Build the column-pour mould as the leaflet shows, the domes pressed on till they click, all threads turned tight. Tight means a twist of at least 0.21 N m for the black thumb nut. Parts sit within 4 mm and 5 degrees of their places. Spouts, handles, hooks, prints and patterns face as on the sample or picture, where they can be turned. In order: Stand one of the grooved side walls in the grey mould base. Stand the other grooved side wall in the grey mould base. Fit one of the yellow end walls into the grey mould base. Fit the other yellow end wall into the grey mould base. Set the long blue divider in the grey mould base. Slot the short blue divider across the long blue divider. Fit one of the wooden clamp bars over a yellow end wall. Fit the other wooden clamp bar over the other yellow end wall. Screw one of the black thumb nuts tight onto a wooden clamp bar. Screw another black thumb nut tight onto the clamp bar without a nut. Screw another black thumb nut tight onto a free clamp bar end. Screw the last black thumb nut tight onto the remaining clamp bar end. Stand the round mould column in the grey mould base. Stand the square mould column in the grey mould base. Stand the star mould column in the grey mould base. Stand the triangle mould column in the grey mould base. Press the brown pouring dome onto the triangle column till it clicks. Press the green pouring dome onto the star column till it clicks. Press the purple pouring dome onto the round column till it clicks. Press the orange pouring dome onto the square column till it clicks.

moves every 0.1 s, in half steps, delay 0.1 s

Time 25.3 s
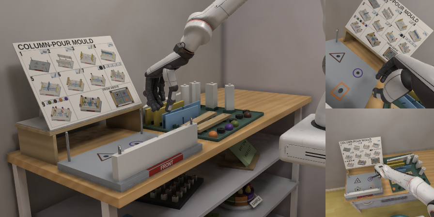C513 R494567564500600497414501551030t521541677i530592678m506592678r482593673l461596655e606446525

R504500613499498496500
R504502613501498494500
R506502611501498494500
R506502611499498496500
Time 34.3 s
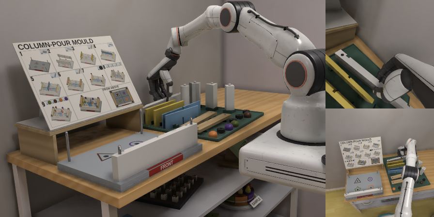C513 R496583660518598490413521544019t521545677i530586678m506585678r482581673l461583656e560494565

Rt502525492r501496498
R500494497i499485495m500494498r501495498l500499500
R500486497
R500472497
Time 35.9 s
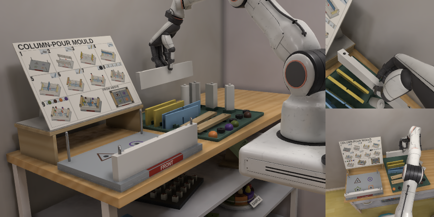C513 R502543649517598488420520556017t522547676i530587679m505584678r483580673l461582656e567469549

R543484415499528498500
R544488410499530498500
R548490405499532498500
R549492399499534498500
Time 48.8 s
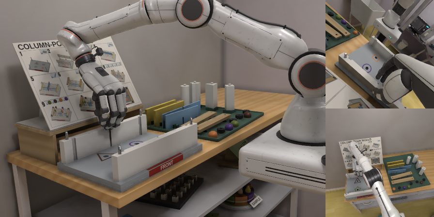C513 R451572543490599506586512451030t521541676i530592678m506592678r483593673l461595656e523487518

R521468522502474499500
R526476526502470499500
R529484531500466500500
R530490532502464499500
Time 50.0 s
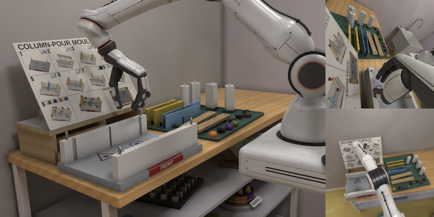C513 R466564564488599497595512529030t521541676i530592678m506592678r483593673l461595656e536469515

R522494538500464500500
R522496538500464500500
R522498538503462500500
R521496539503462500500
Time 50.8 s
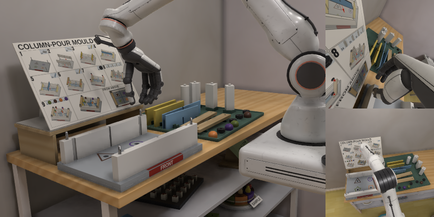C513 R474564581492599490564512575030t521541676i530592678m506592678r483593673l461595656e549459516

R521500539503462500500
R519500538503464500500
R519502541501464502500
R519502541501464502500
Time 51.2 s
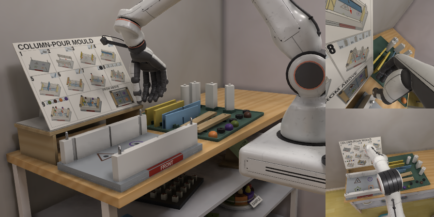C513 R478565589495599489540513591030t521541676i530592678m506592678r483593673l461595656e555456516

R519504541503462500500
R517502542503462500500
R517504544501462502500
R516506543501464502500
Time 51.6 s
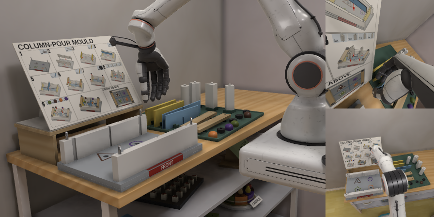C513 R481566598499599488512512598030t521541676i530592678m506592678r483593673l461595656e560454518

R516506543501464502500
R516506543501464502500
R514508544501464502500
R514508544501464502500
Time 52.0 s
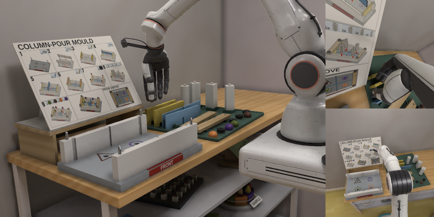C513 R484568607502599487484513598030t521541676i530592678m506592678r483593673l461595656e563454522

R514506544501462502500
R514506544501462502500
R516508543501464502500
R514508544501464502500
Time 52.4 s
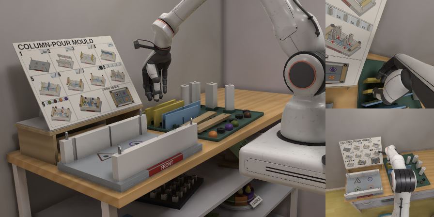C513 R487570617506599489457513590030t521541676i530592678m506592678r483593673l461595656e564456528

R514506544501462502500
R516508543501462502500
R516508543500462503500
R513508540500464503500
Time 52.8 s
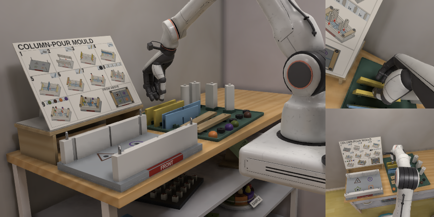C513 R490572627509599491433513573030t521541676i530592678m506592678r483593673l461595656e565459535

R511508536500468503500
R509506530501474502500
R507506524501480502500
R506504515498484501500
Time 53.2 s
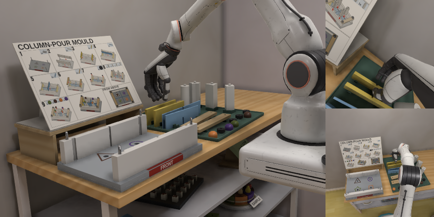C513 R492574634510599494419512558030t521541676i530592678m506592678r483593673l461595656e565464542

R505504511498490501500
hold
R502498499501498502500
R502496499
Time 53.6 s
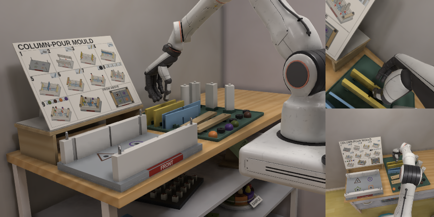C513 R493575635510599493416512554030t521541676i530592678m506592678r483593673l461595656e565466544

hold
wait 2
R500498497
R499498496
hold
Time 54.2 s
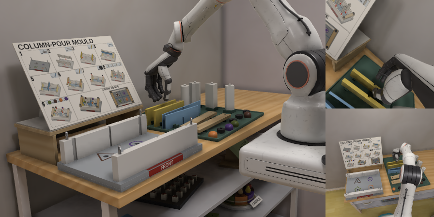C513 R492575635510599493416512553030t521541676i530592678m506592678r483593673l461595656e565465544

hold
hold
R500504497t500504500i500496500m500495500r500494500l500494499
R500512497
R502520496i500496500m500495500r500494500
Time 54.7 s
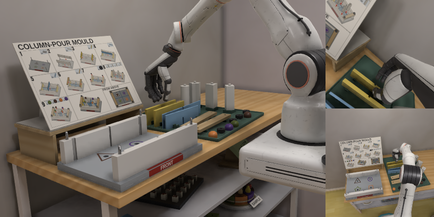C513 R492576635510599494416512554024t521544676i530589678m506588678r483589673l460591655e565466544

R502524496t500503500i500497500m500497500
R503524498i500499500m500499500
R502520499t501509498i499496499m500498499
R502514499t500499500i500501500m501500500
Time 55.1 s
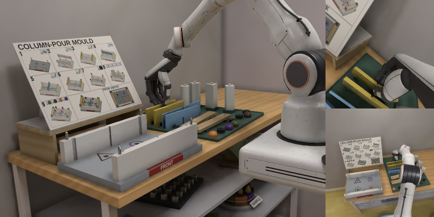C513 R492581635510599493416512553017t521548676i530586678m506586678r483586673l460590655e564467546

R502510499t501507498i500496499m500498499
Rt501512496i500493498m500496499
Rt502520494i499489497m500494498
Rt501515495r500495500l500494500
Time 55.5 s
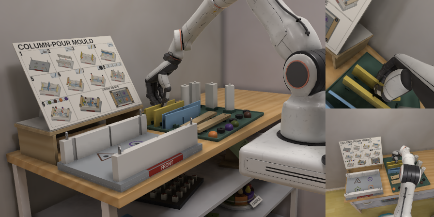C513 R493583635510599493416512553008t522554674i530584677m506583677r483586673l460590655e564468546

Rt501512496r500494500
Rt501509497l501494500
Rr500497499
Rt501510497m500496499r500497499
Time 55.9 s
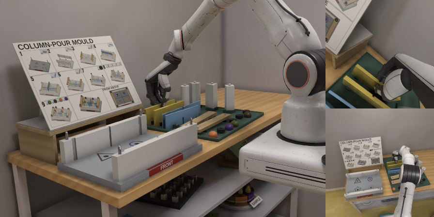C513 R493583635510599494416512553007t522554674i529583677m506583677r483581673l461583655e564468546

R500490497
R500482497
R502468499t501512496m500496499l500499500
R502454499
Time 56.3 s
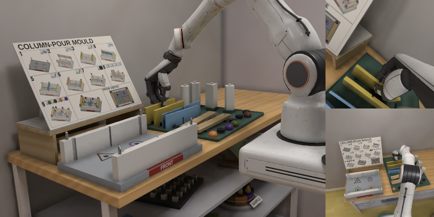C513 R492580635510599494416512553007t522554675i529583677m506582677r482580673l461582655e565467545

R502438499
R502430496
R504424488499502498500
R505426477499504498500
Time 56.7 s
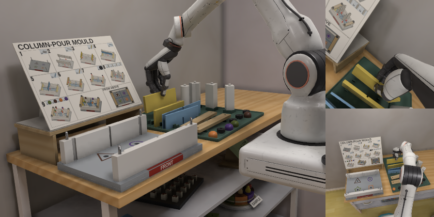C513 R493566634510599493417512554007t522554675i529583677m506582677r483580673l461582655e567462541

R509434461500508500500
R515446448500510500500
R519458430499514498500
R523466418499516498500
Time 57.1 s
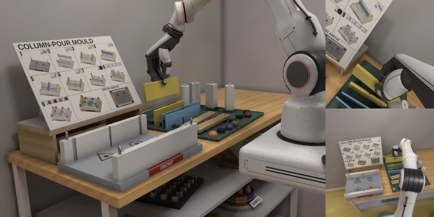C513 R495554624509599493421511561007t522554675i529583677m506582677r483580673l461582655e572454529

R524474402499520498500
R525480397499522498500
R520484393499522498500
R511484394497524500500
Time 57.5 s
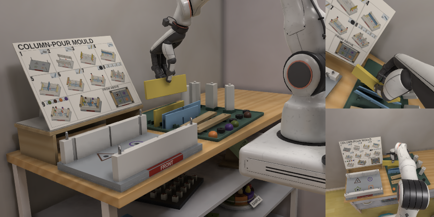C513 R500549602508599492432511572007t522554675i529583677m506582677r483580673l461582655e581445511

R498484396497526500500
R487484402499528498500t500512496i500490497m500496498
R472486402498532497500
R462488405496534498500
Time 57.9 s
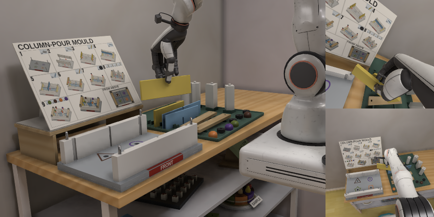C513 R497546581505599491449511585007t522554675i530583677m505581677r483580673l461582655e589443498

R452492404497534500500
R447496405497534500500
R444500405497536500500
R444504407499536498500
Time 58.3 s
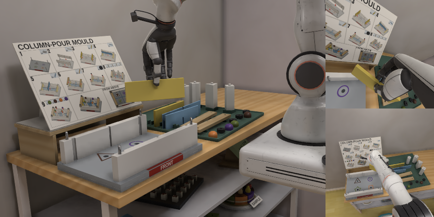C513 R486545561502599489473511596007t522554675i530583677m505581677r483580673l461582655e587443496

R444508405497536500500
R444508405497536500500
R444510405496536498500
R446510406496536498500
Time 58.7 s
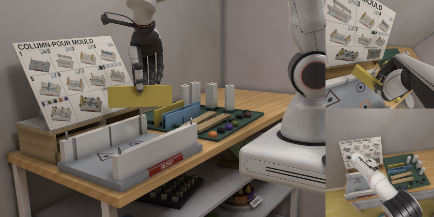C513 R474547540499599489501511599007t522554675i530583677m505581677r483580673l461582655e576445496

R446510406497536500500
R446510406497536500500
R446512406497536500500
R446512403496536501500
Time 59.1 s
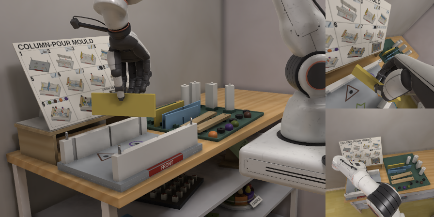C513 R462549520497599490528510595007t522554675i530583677m505581677r483580673l461582655e559450493

R449514411496534501500
R454518418497530500500
R460522430497526500500
R468524442496520501500
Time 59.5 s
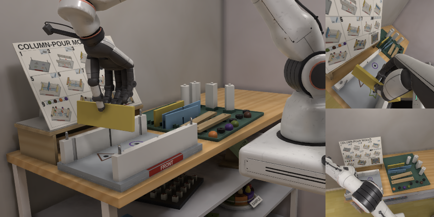C513 R452553503494599491550510586007t522554675i530583677m505581677r483580673l461582655e544459487

R478524459497514502500
R486522473498510501500
R494516485498506501500
R498512494
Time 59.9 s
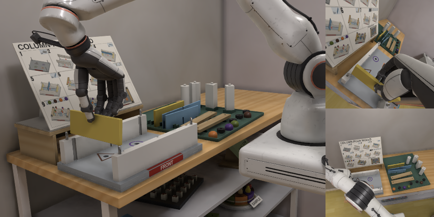C513 R448558496493599491557511581007t522554675i530583677m505581677r483580673l461582655e537464485

R503506500
hold
Rt500513496m501495498r499500500
hold
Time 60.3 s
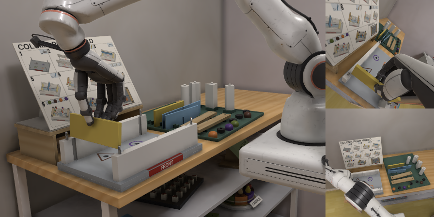C513 R448559496493599491557512581007t522554675i530583677m506581677r482580673l461582655e537464485

hold
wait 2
R504496502
hold
hold
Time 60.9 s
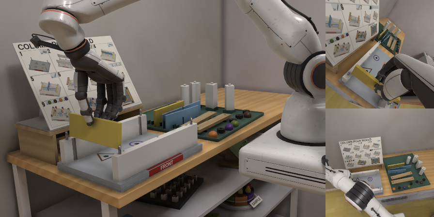C513 R448559496493599491557512581007t522554675i530583677m506581677r481580673l461582655e537464485

hold
R503500498505500497500
R502502496510500493500
R501502494511498492500
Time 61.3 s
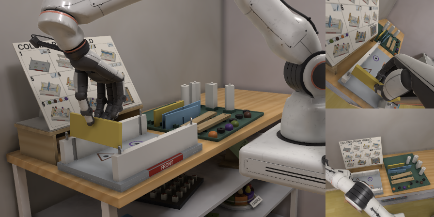C513 R448559496496600494557507582007t522554675i530583677m506581677r481580673l461582655e536466484

R502502496510498493500
R503500498508500497500
hold
R503498500500500500500
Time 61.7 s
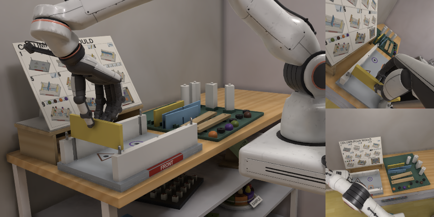C513 R448560496499600500557501582007t522554675i530583677m506581677r481580673l461582655e533468482

hold
hold
R503500500500498500500
R504502502
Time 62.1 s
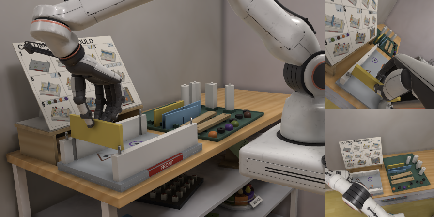C513 R448560496499600499556501583007t522554675i530583677m506581677r481580673l461582655e533469482

R504508502
R504510502
R503508500
R503504500
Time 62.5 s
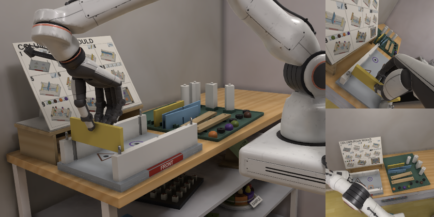C513 R448563496499600499556501583007t522554675i530583677m506581677r481580673l461582655e533469482

hold
hold
hold
R503502500
R503510500502500499500
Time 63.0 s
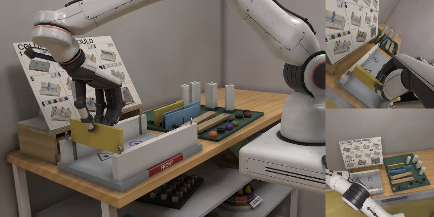C513 R448563496499600499556501583007t522554675i530583677m506581677r481580673l461582655e533469482

R503522500
R502530499
R504536499
R504536499
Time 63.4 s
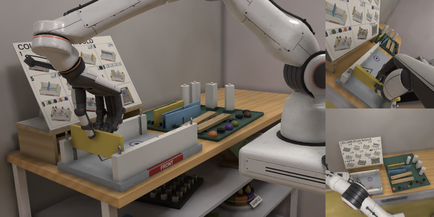C513 R448570496500600500556500583007t522554675i530583677m506581677r481580673l461582655e531471482

R503534500501500502500
R503530500
R503522500
R503514500
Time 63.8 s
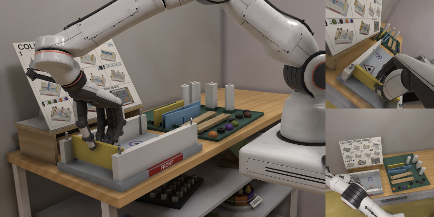C513 R448577496500600501556500583007t522554675i530583677m506581677r481580673l461582655e529474481

R503508500
hold
R503500500
Rt499513496i499489496m500494497r501499500l500499500
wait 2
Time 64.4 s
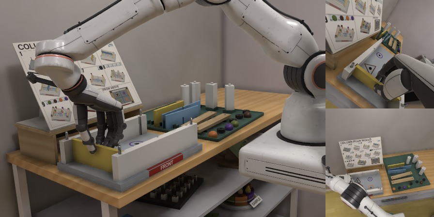C513 R448579496499600501556500583007t522554675i529582677m506581677r482580673l461581655e528474481

Rt500507498i500495499m500497499
Rt501500500i501500500m501500500r499500500l500501500
Rt500499500i500501500m500501500r499501500l500502500
Rt500498500i500502500m500502500r499502500l500503500
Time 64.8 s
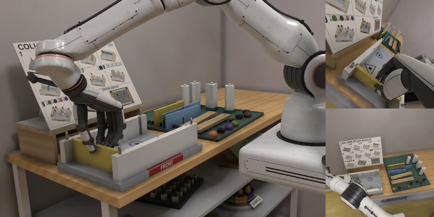C513 R448579496499600501556500583009t522552675i530583678m506582677r482580673l461581655e528474481

Rr500502500
Rr500502500
R503494500
R503486500i500499500
R504476502500498500500
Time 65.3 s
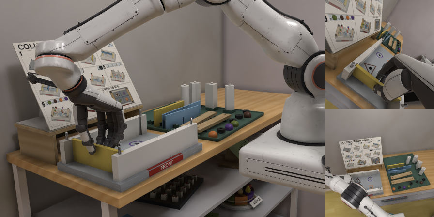C513 R448578496500600501556500583012t522551675i530585678m506583677r481583673l461584655e529474481

R506466505
R510460517500494500500
R515458531500490500500t500499500i500501500m500502500r500502500l500503500
R522460548500484500500t500497501r501505500l500506500
